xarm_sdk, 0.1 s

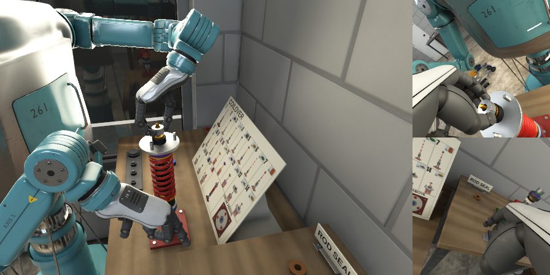R 439 -220 920, 0 14 -99, 100 -4 0, 72, tips 15 -12 123, 16 105 124, 6 44 74. L 400 -19 1038, 0 0 -100, 75 66 0, 19, tips 16 -29 124, 24 -64 125, 6 -63 125. Base. Camera 573 -535 1329, -10 85 -51, 99 12 0
right.set_servo_cartesian([439.2, -220.3, 920.1, -179.9, -7.8, 87.4])
right.set_gripper_position(638)
right.move_thumb(15.1, -12.3, 123.0)
right.move_index(15.6, 105.5, 123.8)
right.move_middle(6.1, 44.0, 74.0)
left.set_servo_cartesian([400.2, -19.5, 1038.1, 180.0, 0.3, 131.3])
left.set_gripper_position(169)
left.move_thumb(16.4, -29.1, 124.0)
left.move_index(24.4, -63.7, 125.3)
left.move_middle(5.9, -62.7, 124.5)
base.move(0.0, 0.0, 0.0)

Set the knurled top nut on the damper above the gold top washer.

right.set_servo_cartesian([439.1, -220.3, 920.1, -179.9, -7.9, 87.4])
right.set_gripper_position(634)
right.move_thumb(15.0, -12.0, 123.1)
right.move_index(15.8, 105.6, 124.2)
right.move_middle(6.1, 44.0, 73.8)
left.set_servo_cartesian([398.9, -19.3, 1037.2, 179.7, -0.1, 106.1])
left.set_gripper_position(40)
left.move_thumb(16.4, -44.6, 119.0)
left.move_index(22.8, -54.5, 122.4)
left.move_middle(5.9, -56.1, 122.0)
base.move(-0.1, 0.0, 0.0)
